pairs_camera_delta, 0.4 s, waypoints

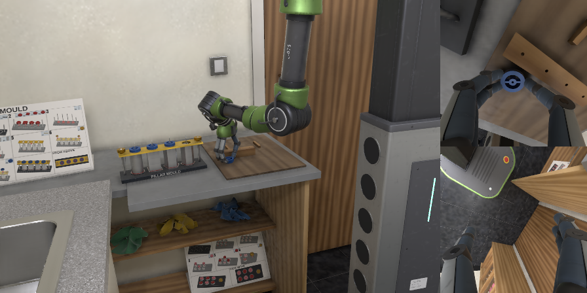R 586 54 1192, -15 83 54, -75 -45 48, 126, tips 0 -75 146, 12 74 147, -12 74 147. L 33 41 1372, 6 94 33, 72 -27 64, 33, tips 0 25 145, 12 -25 147, -12 -25 147. Base. Camera 1384, -6 -94 -33

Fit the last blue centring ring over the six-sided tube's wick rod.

R: position x=+0 y=+0 z=+0 thumb thumb_x=+0 thumb_y=+0 thumb_z=+0 index index_x=+0 index_y=+0 index_z=+0 middle middle_x=+0 middle_y=+0 middle_z=+0 | L: position x=+0 y=+1 z=-1 rotation rx=+1.1 ry=+18.8 rz=+6.6 grip=-15 thumb thumb_x=+0 thumb_y=-8 thumb_z=-2 index index_x=+0 index_y=+8 index_z=-2 middle middle_x=+0 middle_y=+6 middle_z=-2 | base forward=+0 left=+0 turn_left=+0.0
